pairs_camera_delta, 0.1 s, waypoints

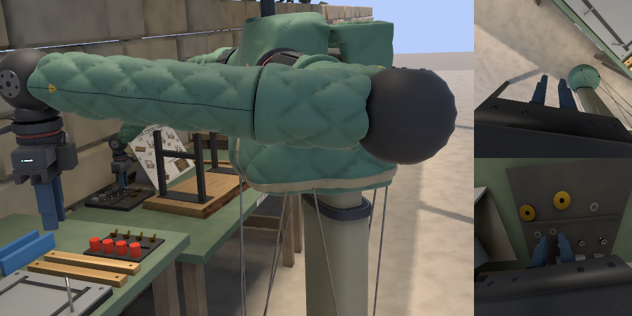R -535 128 2285, 7 96 27, -25 28 -93, 22. L -279 91 734, 6 96 27, -3 -27 96, 22. Base. Camera 1491, -6 -96 -27

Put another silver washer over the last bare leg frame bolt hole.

R: position x=+3 y=+17 z=+5 rotation rx=-0.1 ry=+0.5 rz=+0.1 | L: position x=+0 y=+0 z=+0 rotation rx=+0.0 ry=+0.0 rz=+0.2 | base forward=+0 left=+0 turn_left=+0.1
